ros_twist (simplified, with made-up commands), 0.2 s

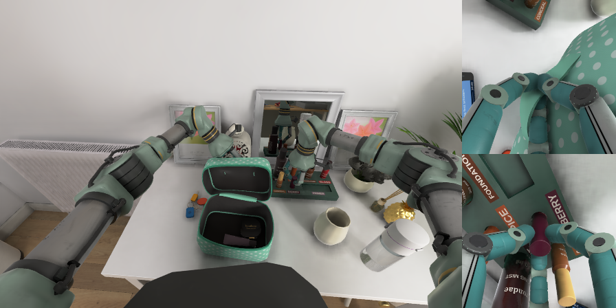R 575 -317 829, 0 0 -100, -38 92 0, 15, tips 0 -14 146, 13 8 146, -15 9 146. L 587 -88 909, -23 -61 -76, -57 -55 61, 0, tips 0 5 148, 5 -4 148, -9 -7 149. Base. Camera 112 -10 1390, 75 -7 -66, -9 -100 0

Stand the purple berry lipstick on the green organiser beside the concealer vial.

right_twist: {linear: {x: 0.001, y: -0.004, z: -0.026}, angular: {x: 0.00, y: 0.00, z: 0.00}}
right_gripper: {position: 0.000}
right_thumb: {thumb_x: 0.000, thumb_y: 0.000, thumb_z: 0.000}
right_index: {index_x: 0.000, index_y: 0.000, index_z: 0.000}
right_middle: {middle_x: 0.000, middle_y: 0.000, middle_z: 0.000}
left_twist: {linear: {x: 0.000, y: 0.000, z: 0.000}, angular: {x: 0.00, y: 0.00, z: 0.00}}
left_gripper: {position: 0.044}
left_thumb: {thumb_x: 0.000, thumb_y: 0.000, thumb_z: 0.000}
left_index: {index_x: 0.000, index_y: 0.000, index_z: 0.000}
left_middle: {middle_x: 0.000, middle_y: 0.000, middle_z: 0.000}
cmd_vel: {linear: {x: 0.000, y: 0.000}, angular: {z: 0.00}}
